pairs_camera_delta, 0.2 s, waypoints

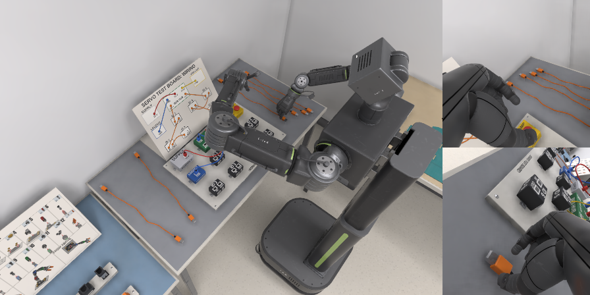R 315 -161 1606, -5 50 87, -69 61 -39, 16, tips 13 19 104, 13 60 105, 5 37 63, -8 34 55, -18 33 50. L 103 -266 1363, 41 37 83, 35 78 -52, 22, tips 13 -15 105, 13 -64 105, 5 -36 63, -8 -34 55, -17 -32 50. Base. Camera 2067, -2 -55 -84

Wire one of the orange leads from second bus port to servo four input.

R: position x=+0 y=+7 z=+12 rotation rx=+0.2 ry=+0.3 rz=+0.5 grip=+1 thumb thumb_x=+0 thumb_y=-1 thumb_z=+0 index index_x=+0 index_y=+0 index_z=+0 middle middle_x=-1 middle_y=+0 middle_z=+0 ring ring_x=+0 ring_y=+0 ring_z=+0 little little_x=-1 little_y=+0 little_z=+0 | L: position x=+0 y=+0 z=+0 grip=+1 thumb thumb_x=+0 thumb_y=+1 thumb_z=+0 index index_x=+0 index_y=+0 index_z=+0 middle middle_x=+0 middle_y=+0 middle_z=+0 ring ring_x=+0 ring_y=+0 ring_z=-1 little little_x=+0 little_y=+0 little_z=+0 | base forward=+0 left=+0 turn_left=+0.0
